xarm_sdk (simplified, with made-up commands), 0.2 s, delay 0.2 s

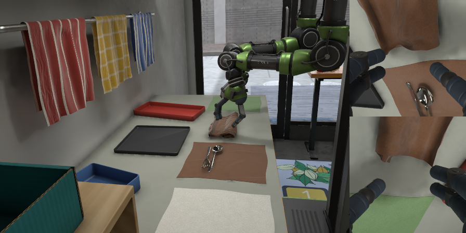R 416 -107 83, 32 0 -95, 87 41 29, 53, tips 0 -36 145, 12 34 146, -12 34 147. L 416 168 83, 32 0 -95, -87 40 -29, 53, tips 0 36 145, 12 -34 146, -12 -34 146. Base. Camera 323 1333 515, 24 -91 -33, -97 -23 -6
right.set_servo_cartesian([416.2, -106.8, 83.3, 162.9, 7.6, 112.9])
right.set_gripper_position(357)
right.move_thumb(0.0, -35.8, 145.4)
right.move_index(11.5, 34.3, 146.3)
right.move_middle(-11.5, 34.4, 146.8)
left.set_servo_cartesian([416.0, 167.8, 82.9, -162.9, 7.4, -112.7])
left.set_gripper_position(357)
left.move_thumb(0.0, 35.7, 145.5)
left.move_index(11.5, -34.3, 146.3)
left.move_middle(-11.5, -34.4, 146.5)
base.move(0.0, 0.0, 0.0)

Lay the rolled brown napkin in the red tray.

right.set_servo_cartesian([410.0, -99.4, 68.3, 163.4, 2.7, 97.8])
right.set_gripper_position(369)
right.move_thumb(0.0, -36.4, 145.4)
right.move_index(11.5, 35.5, 146.3)
right.move_middle(-11.5, 35.6, 146.8)
left.set_servo_cartesian([410.3, 160.1, 67.9, -163.4, 2.2, -97.5])
left.set_gripper_position(369)
left.move_thumb(0.0, 36.9, 145.5)
left.move_index(11.5, -35.0, 146.3)
left.move_middle(-11.5, -35.0, 146.5)
base.move(0.2, 0.1, 0.0)
